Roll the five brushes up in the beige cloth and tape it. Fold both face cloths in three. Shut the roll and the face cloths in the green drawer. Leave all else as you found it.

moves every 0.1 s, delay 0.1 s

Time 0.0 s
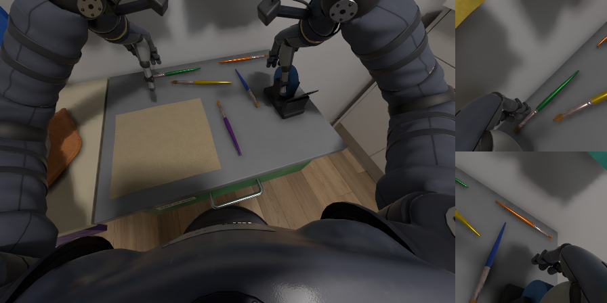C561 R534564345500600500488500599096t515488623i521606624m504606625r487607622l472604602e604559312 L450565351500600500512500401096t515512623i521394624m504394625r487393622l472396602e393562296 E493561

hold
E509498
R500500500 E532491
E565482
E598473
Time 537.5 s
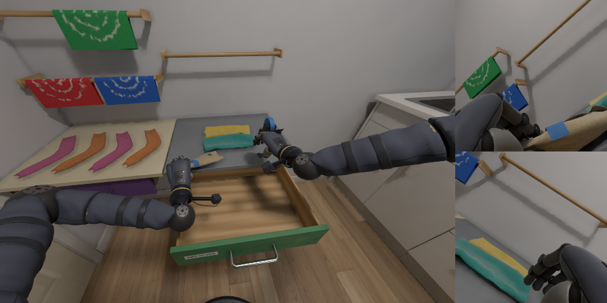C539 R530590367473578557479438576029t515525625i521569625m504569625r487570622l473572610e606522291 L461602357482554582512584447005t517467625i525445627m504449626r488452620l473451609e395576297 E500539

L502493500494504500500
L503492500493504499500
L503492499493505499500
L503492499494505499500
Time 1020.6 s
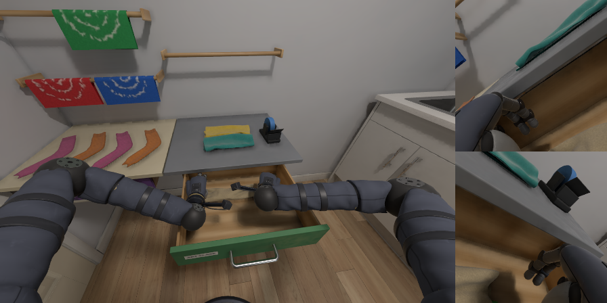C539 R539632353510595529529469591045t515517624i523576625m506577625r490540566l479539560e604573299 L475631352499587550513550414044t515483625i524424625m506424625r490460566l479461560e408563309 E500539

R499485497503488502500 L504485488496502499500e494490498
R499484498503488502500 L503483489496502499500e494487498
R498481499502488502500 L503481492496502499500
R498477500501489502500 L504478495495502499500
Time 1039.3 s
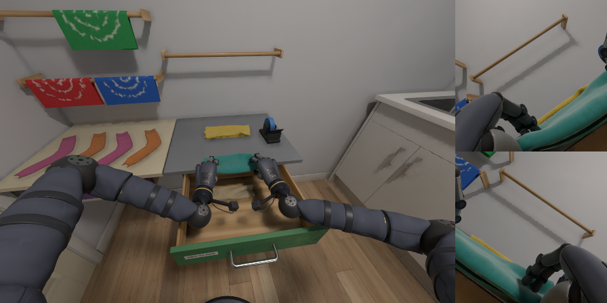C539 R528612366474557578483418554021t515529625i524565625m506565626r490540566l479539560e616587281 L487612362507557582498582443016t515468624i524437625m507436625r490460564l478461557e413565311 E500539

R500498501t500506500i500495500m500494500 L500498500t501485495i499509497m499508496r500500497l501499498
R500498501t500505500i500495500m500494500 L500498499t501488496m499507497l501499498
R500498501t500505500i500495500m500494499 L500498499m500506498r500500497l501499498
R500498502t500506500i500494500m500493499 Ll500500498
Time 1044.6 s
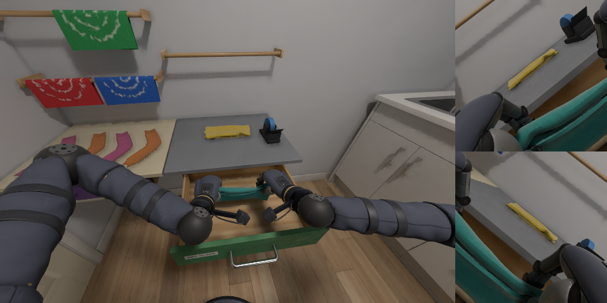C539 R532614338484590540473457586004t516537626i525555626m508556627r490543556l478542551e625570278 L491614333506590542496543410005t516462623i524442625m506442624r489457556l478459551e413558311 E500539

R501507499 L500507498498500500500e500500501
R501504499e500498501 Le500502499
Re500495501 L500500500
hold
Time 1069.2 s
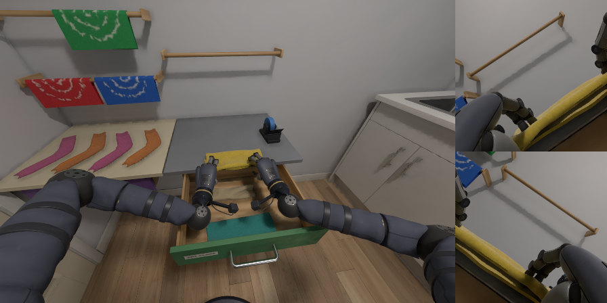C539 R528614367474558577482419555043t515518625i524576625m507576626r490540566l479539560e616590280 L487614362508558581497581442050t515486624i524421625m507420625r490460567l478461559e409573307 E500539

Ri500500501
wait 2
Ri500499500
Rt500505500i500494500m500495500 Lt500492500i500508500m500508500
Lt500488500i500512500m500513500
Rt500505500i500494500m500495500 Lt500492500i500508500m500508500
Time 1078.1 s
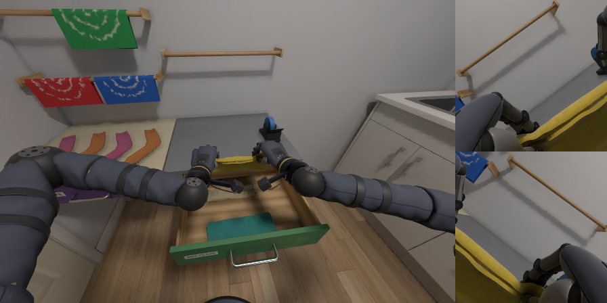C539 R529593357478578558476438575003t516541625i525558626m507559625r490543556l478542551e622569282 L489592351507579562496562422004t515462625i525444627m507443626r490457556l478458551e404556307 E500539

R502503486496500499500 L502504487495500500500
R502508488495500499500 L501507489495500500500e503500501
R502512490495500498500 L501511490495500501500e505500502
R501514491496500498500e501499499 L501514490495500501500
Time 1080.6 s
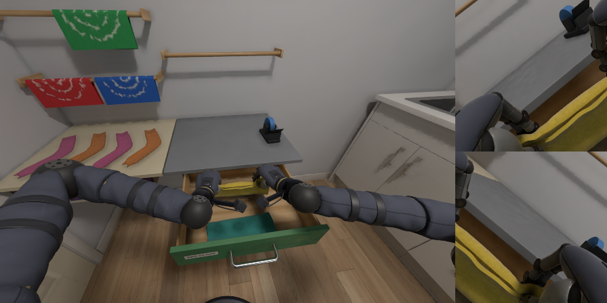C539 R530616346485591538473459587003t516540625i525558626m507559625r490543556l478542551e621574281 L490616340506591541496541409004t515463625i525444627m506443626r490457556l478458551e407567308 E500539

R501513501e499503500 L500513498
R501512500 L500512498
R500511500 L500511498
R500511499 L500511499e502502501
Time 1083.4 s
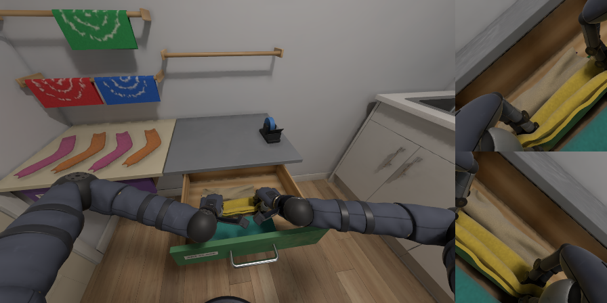C539 R532637333493599511471487595003t515540625i525557626m507558624r490543556l478542551e620576283 L492637326505599513496513401004t515463625i525445627m506444626r490457556l478458551e410576307 E500539

hold
hold
hold
R501500499499500500500t501516494i498492497m499496498r500500501l500500501 Lt501482493i497510496m499507496
R501500499498500499500t500500498i499503499m500505500r500499502l501498502 L500500499499500501500t500499498i500495500m500494499r500502503l501501503
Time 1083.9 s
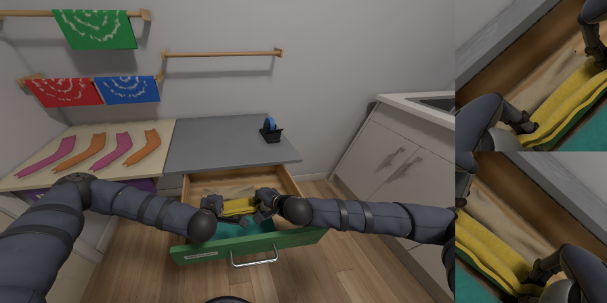C539 R532638333493599511471487595003t515540625i525557626m507558624r490543556l478542551e620576283 L492637326505599512496512401004t515463626i525445627m506444626r490457556l478458551e410576307 E500539

R500500500497500499500t500483500i499514500m500515501r500498505l501497507 L500500499497500501500t500519500i501479500m500484500r500501505l501502507
R500500499497500499500t500477500i499515500m500518501r500498508l501498507 L500500498496500500500t500526499i500477499m500479500r500501506l500501505
R500500499497500499500t500478500i499517500m500514501 L500500498496500500500t499525499i498483498m500480500r500501504l500501503
R499500498496500499500t500489499i500509499m500506500r500499505 L501501497496500500500t500512499i498490499r500500502l500500502
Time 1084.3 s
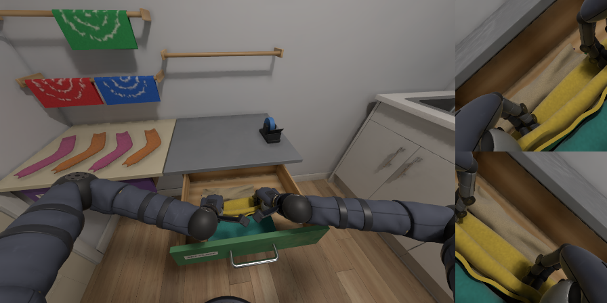C539 R532638332495600507470492595036t515522625i523571626m506574625r490541563l479539558e619575284 L492637325504600508496508400042t515482625i525424626m506426626r490459562l478460557e410576307 E500539

R500501498495500499500t500497500i500504500r500500502l500500501 L501501498496500500500t500503500m500495500r500500502
R500500498496499499500r500500501 L501500498496501500500r500500502l500500502
R499500499497500499500 L500500498496500500500r500500502
R499500499497500499500 L500500497497500500500
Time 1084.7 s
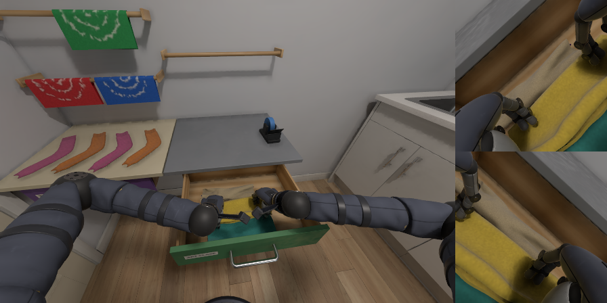C539 R532638331496600501470498595047t515516625i523578626m506578625r490540566l478539559e618574285 L492638324504600502495502400056t515489625i523418626m506418625r490459564l478460559e410575307 E500539

R500500498497500499500 L500500497497500500500r500501501l501500500
R501500498498500499500 L501499498497500500500
R500500498498500499500 L500500498
R500500499497500499500 L500500498498500500500
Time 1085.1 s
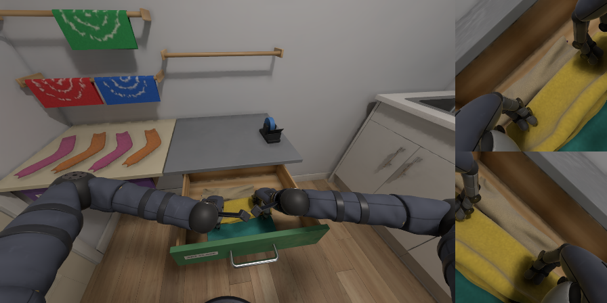C539 R532638331497600497470502595047t515516625i523577626m506578625r490540566l478539559e618574286 L493638323504600497496497400056t515489625i523418626m506418625r490460566l479461559e410575307 E500539

R500500499497500499500 L500500497497500500500
R500499499498500499500 L500499498497500500500e502494502
R500500498498500499500 L501500498498500500500e501495502
R500500498498500500500 L501500498498500500500e501498501
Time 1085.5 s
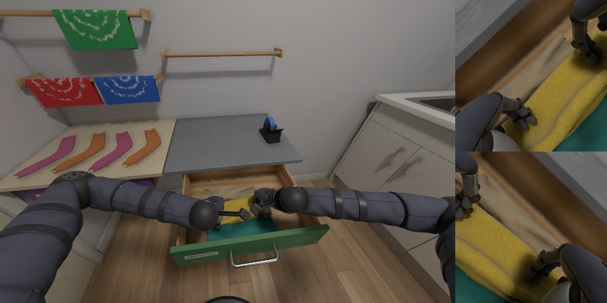C539 R533638330499600494470506595047t515516625i523577626m506578625r490540566l478539559e617573287 L493638322504600494496494400056t515489625i523418626m506418625r490460566l479461559e410574308 E500539

R500500498497500500500 L500500497497500500500
R500499499497500499500 L500500498497500500500
R500500499498500499500 L500500498498500500500
R500500499498500499500 L500500498498500500500
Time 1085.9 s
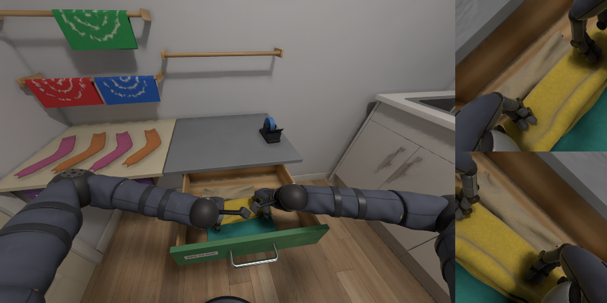C539 R533638329500599490470510595047t515516625i523577626m506578625r490540566l478539559e617572288 L493638321504599490496490401056t515489625i523418626m506418625r490460566l479461559e410574308 E500539

hold
R500500499 L500500499499500501500
hold
hold
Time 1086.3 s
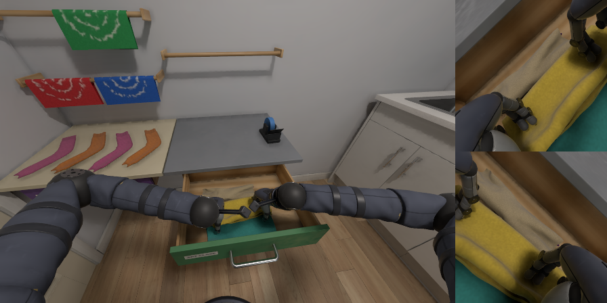C539 R533638329500599488470512595047t515516625i523577626m506578625r490540566l478539559e617572288 L493638320503599488496488401056t515489625i523418626m506417625r490460566l479461559e410574308 E500539

hold
L500499500
R500497500e500494501 L500497500e499498499
R500492500e500489501 L500492500e499493499
R500486500e500486501 L500487500e499487500
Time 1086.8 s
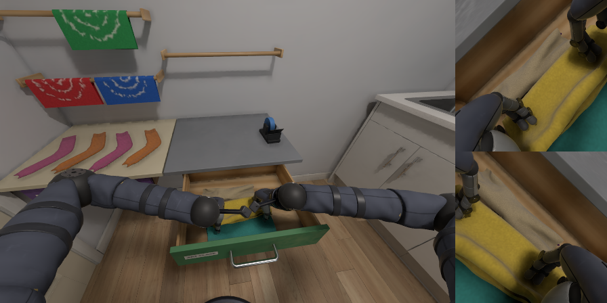C539 R533638329500599488470512595047t515516625i523577626m506578625r490540566l478539559e616571288 L493638320503599488496488401056t515489625i523418626m506418625r490460566l479461559e410573307 E500539

R500482500e500483501 L500482500e499483500
R500477500e500479500 L500477499e499479500
R500474500e500477500 L500474500e499476500
R500476499e500477500 L500476500e499476500
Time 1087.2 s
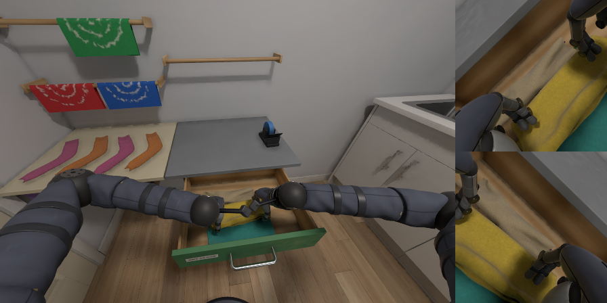C539 R533637329500599488470511595047t515516625i523577626m506578625r490540566l478539559e617570288 L493637320503599488496488401056t515489625i523418626m506418625r490460566l479461559e410572308 E500539

R500477500e500477500 L500477500e499477500
R500477500e500477500 L500477500e499477500
R500477500e500478500 L500477500e499477500
R500478499e500478501 L500478499e499478500
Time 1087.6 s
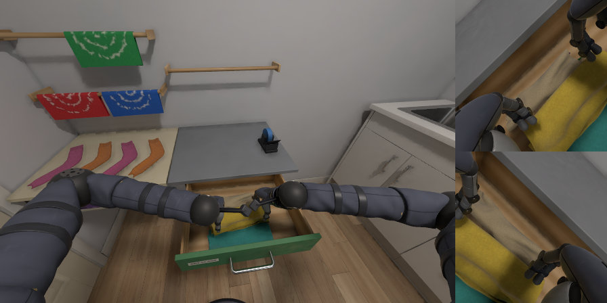C539 R533637329500599488470511595047t515516625i523577626m506578625r490540566l478539559e617570288 L493636320503599488496488401056t515489625i523418626m506418625r490460566l479461559e410572308 E500539

R500480500e500480501 L500480499e499480500
R499481500e499482500 L500482500e499481500
R500481500e499481500 L500481500e500480500
R500480500e500479500 L500479500e499479500
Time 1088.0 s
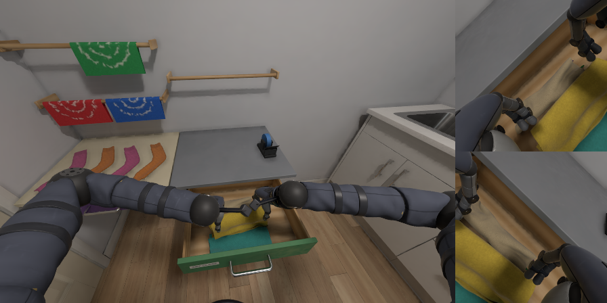C539 R533636329500599488470512595047t515516625i523577626m506578625r490540566l478539559e617570288 L493636320503599488496488401056t515489625i523418626m506418625r490460566l479461559e410572308 E500539

R500479500e500479500 L500479500e499479500
R500478500e500479500 L500479500e499479500
R500480500e500480500 L500480500e500480500
R500479500e500480500 L500479500e499479500
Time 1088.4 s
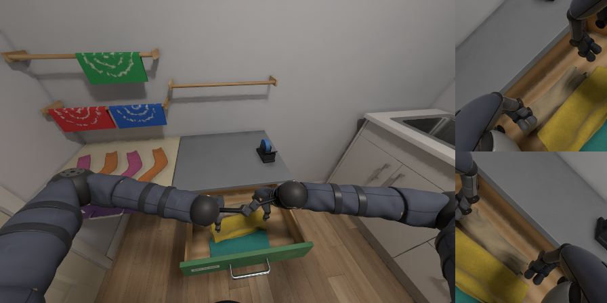C539 R533636329500599488470511595047t515516625i523577626m506578625r490540566l478539559e617570288 L493636320503599488496488401056t515489625i523418626m506418625r490460566l479461559e410572308 E500539

R500479499e500479500 L500479500e499479500
R500479499e500479500 L500479500e499479500
R500482500e499480501 L500482500e500481500
R500486500e499483501 L500486500e500483499
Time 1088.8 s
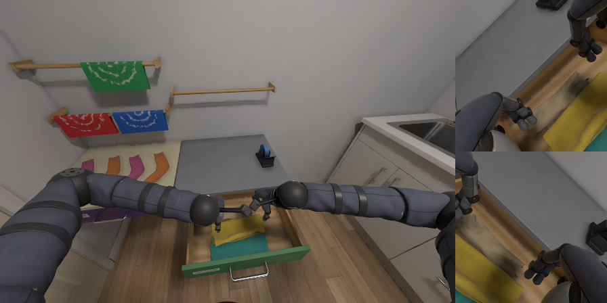C539 R533636329500599488470511595047t515516625i523577626m506578625r490540566l478539559e617571288 L493636320503599488496488401056t515489625i523418626m506418625r490460566l479461559e410573308 E500539

R500492500e499489500 L500492500e500489499
hold
R500500500
hold
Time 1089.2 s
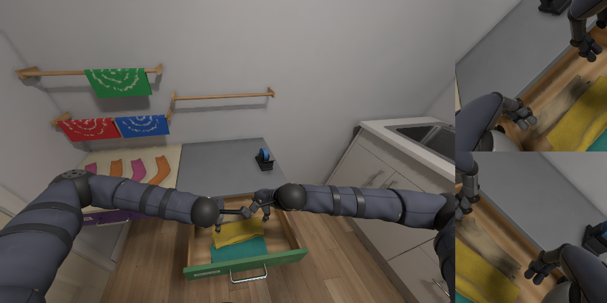C539 R533639329500599488470512595047t515516625i523577626m506578625r490540566l478539559e616572288 L493638320503599488496488401056t515489625i523418626m506418625r490460566l479461559e410574308 E500539

hold
hold
R502500496501500501500t500505500i500496500m500495500 L496499500
R504501490504499502500t500506499i500497499m500498499l501500500 L489499500501500499500
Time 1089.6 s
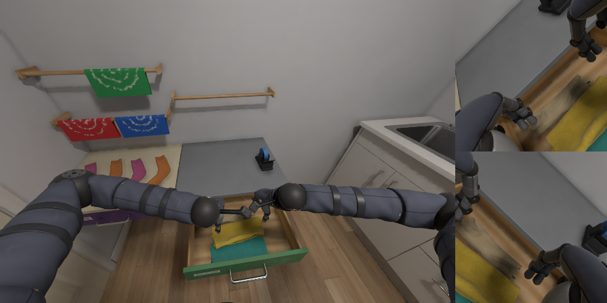C539 R533638328500599489470511595045t515517625i523576626m506577625r490540566l478539559e617572287 L492638320503599488496488401056t515489625i523418626m506418625r490460566l479461559e410574307 E500539

R506503482507499504500t500503500i500497500m500497500 L480498500502500499500
R507504475510499507500t500505499i500498500m500498500 L474498500502500499500
R508504470512498508500t500510498i500495499m500495499r500500498l500500498 L469498501503500499500e468492482
R509506468513498508500t500502500i500499500m500499500r501500500l500500501 L468498501503500499500e467490480
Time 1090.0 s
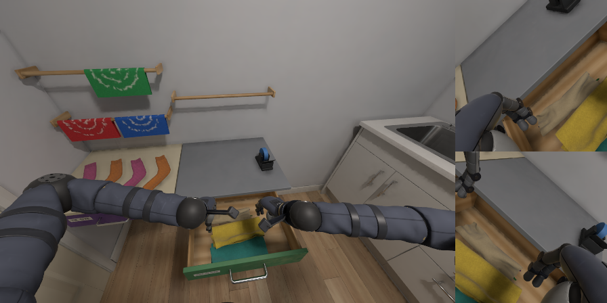C539 R536640319491600503468495595033t515525624i523572625m506572625r490540565l479539559e625575275 L482637321505600491495492400056t515489625i523418626m506418625r490460566l479461559e398572301 E500539

R506508468513500508500t500496501r500500501l500500501 L471498502503500499500
R503511469513501508500 L475499502503500499500
R499513471513502508500 L478499503
R496515471513504507500 L482499503501500500500
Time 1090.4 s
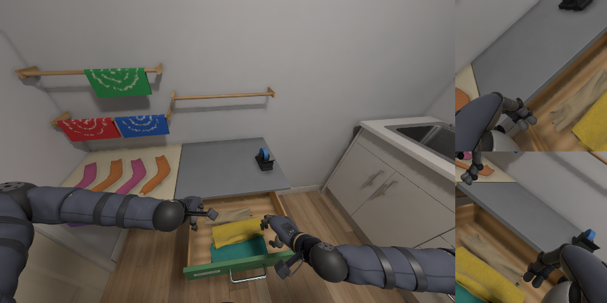C539 R537644306480596522471473592036t515521625i523572625m506573625r490540566l479539560e630581260 L470637322506600495495496400056t515489625i523418626m506418625r490460566l479461559e387570293 E500539

R495516471513504507500e497523483 L484499503502500500500
R495516472513504508500 L484500503502500499500
R495516472513504508500 L484500503
R494517471513504507500 L484499502501500500500
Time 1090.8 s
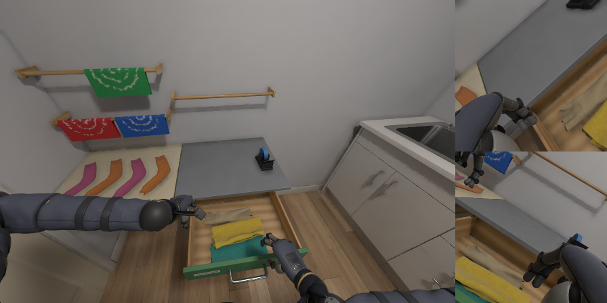C539 R534651294472587541481453586037t515521625i523572625m506573625r490540566l479539560e628592252 L463636323507600497495498400056t515489625i523418626m506418625r490460566l479461559e381568286 E500539

R494517474512504506500 L486499502502500500500
R493518478511503505500 L489500502
R493520484509502503500 L492500502
R493522488506502501500e483522498
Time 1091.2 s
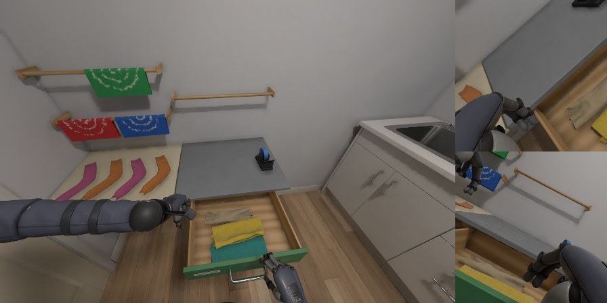C539 R531658285468577556489439578037t515521625i523572625m506573625r490540566l479539560e622603248 L458636324507600499495499400056t515489625i523418626m506418625r490460566l479461559e377567282 E500539

R493522491504502499500e483521500 L499500501500500499500
R493523494504502498500e484520499
R493523494503502498500
R494522494503502499500
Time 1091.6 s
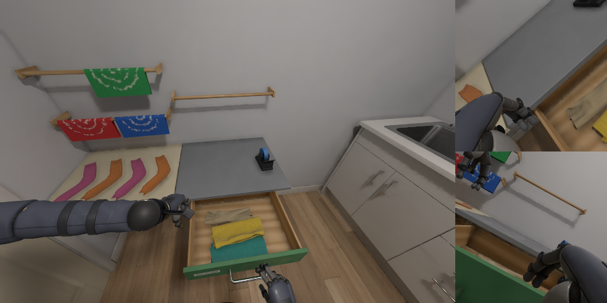C539 R528668282471574561490434575037t515521625i523572625m506573625r490540566l479539560e615612247 L458636324508600499495499400056t515489625i523418626m506418625r490460566l479461559e377567281 E500539

R494522494503502499500
R494520495503501498500
R496515497502501498500
R498509498
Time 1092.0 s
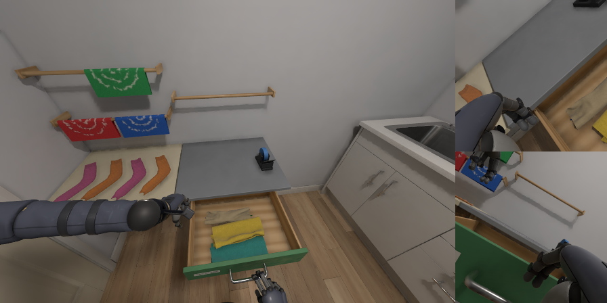C539 R526677280474571565490431572037t515521625i523572625m506573625r490540566l479539560e608618245 L458636324508600499495499400056t515489625i523418626m506418625r490460566l479461559e377567281 E500539

R499504499
R500501499500500500500
R500500500
hold
hold
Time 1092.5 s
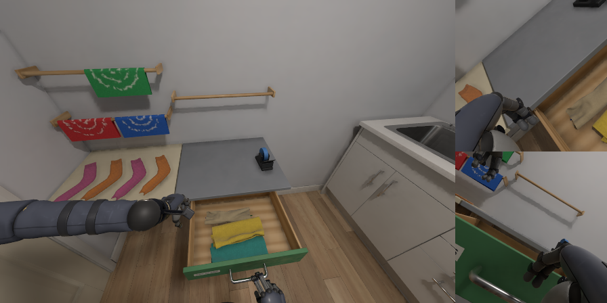C539 R526678280474571565491431572037t515521625i523572625m506573625r490540566l479539560e608619245 L458636324508600499495500400056t515489625i523418626m506418625r490460566l479461559e377567281 E500539

R499501501
R499503503
R498505505
R497507507
R497509508
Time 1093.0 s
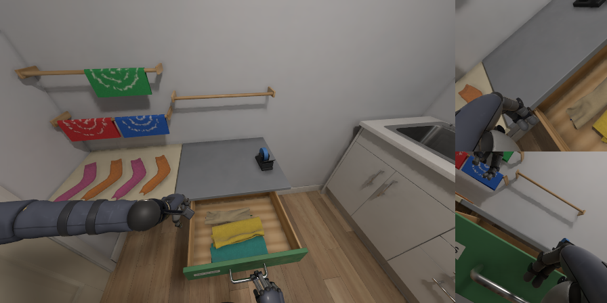C539 R525680282474571565491431572037t515521625i523572625m506573625r490540566l479539560e606620245 L458636324508600499495500400056t515489625i523418626m506418625r490460566l479461559e377567281 E500539

R497510508
R497509508
R496508508
R498506506
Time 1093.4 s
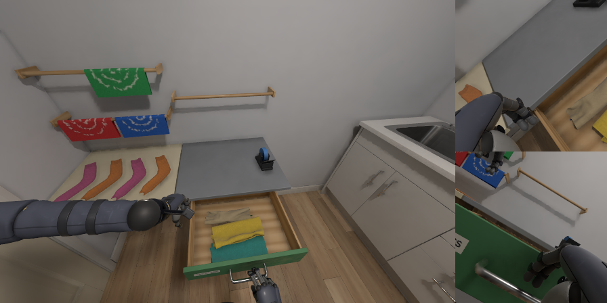C539 R523684285474571565491431572037t515521625i523572625m506573625r490540566l479539560e604622247 L458636324508600499495500400056t515489625i523418626m506418625r490460566l479461559e377567281 E500539

R499504504e496501505
hold
hold
hold
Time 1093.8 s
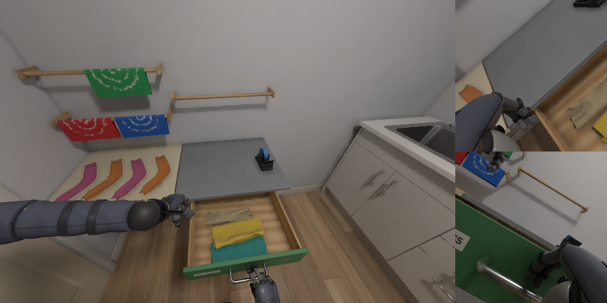C539 R523685286474571565491431572037t515521625i523572625m506573625r490540566l479539560e603622248 L458637324508600499495500400056t515489625i523418626m506418625r490460566l479461559e377567281 E500539

hold
Rt500506500i500495500m500496500
hold
Rt500506500i500495500m500496500
Rt500505500i500495500m500496500
Rt500505500i500495500m500496500
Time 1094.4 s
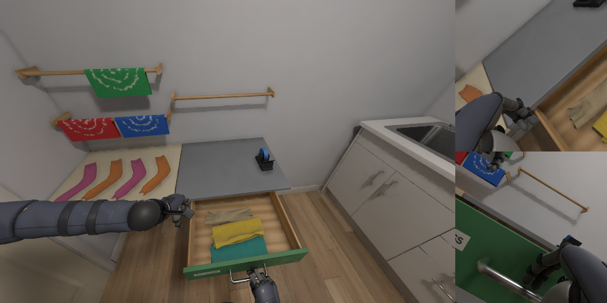C539 R523685286474571565491431572026t516527625i523567625m506568625r490540566l479539560e603622248 L458637324508600499495499400056t515489625i523418626m506418625r490460566l479461559e377567281 E500539

Rt499505500i500495500m500496500
Rt499505500i500495500m500496500
Rt500505500i500495500m500496500
Rt500505500i500495500m500496500
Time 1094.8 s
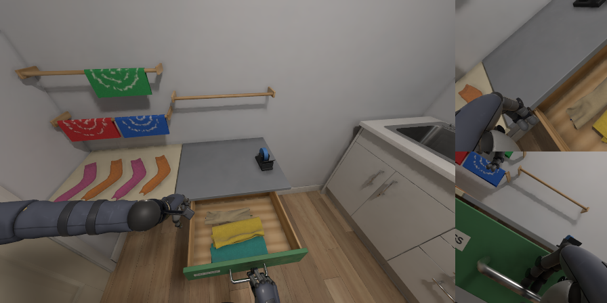C539 R523685286474571565491431572014t515533625i523561626m506563625r490540566l479539560e603622248 L458637324508600499495500400056t515489625i523418626m506418625r490460566l479461559e377567281 E500539

Rt500505500i500494500m500496500
Rt500505499i500500499m500496500
Rm500495500
Rt500500499m500495500
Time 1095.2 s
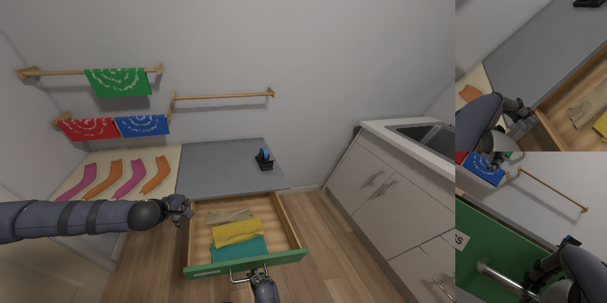C539 R523685286474571565491431572006t515538625i524559626m506558625r490540566l479539560e603622248 L458637324508600499495499400056t515489625i523418626m506418625r490460566l479461559e377567281 E500539

Rt500501500m500500499
Rt501510497i499495499m500497498r500500499l500500499
Rt502520493i498490497m499493496r500500497l501500497
Rt503525489i498487496m499489495
Rr500500497l501501497
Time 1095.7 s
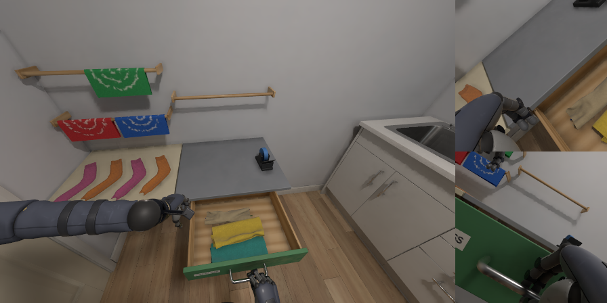C539 R523685286474571565491431572002t515540624i523558625m506556625r490540564l479539558e602622248 L458637324508600499495499400056t515489625i523418626m506418625r490460566l479461559e377567281 E500539

Rr500500497l501500497
Rl500500498
Rr500500497l500500498
Ri498488495l500500498
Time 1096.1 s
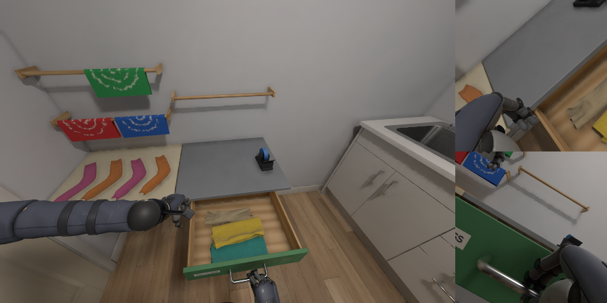C539 R523686286474571565491431572000t515541624i524557625m506554624r490540561l479540555e602622248 L458636324508600499495499400056t515489625i523418626m506418625r490460566l479461559e377567281 E500539

Rr500501497l500501498
hold
hold
R500498500r500501498l500501498
R499498501
